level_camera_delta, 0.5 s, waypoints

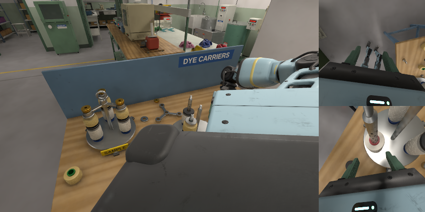R 287 462 498, -20 86 -47, -92 -1 39, 78. L -386 260 -191, 0 100 -1, 11 1 99, 64. Base. Head -66 38. Camera 576, 0 61 79, 100 0 0

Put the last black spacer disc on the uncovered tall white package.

R601522472500499499500 L501500500 B500500500 E504500
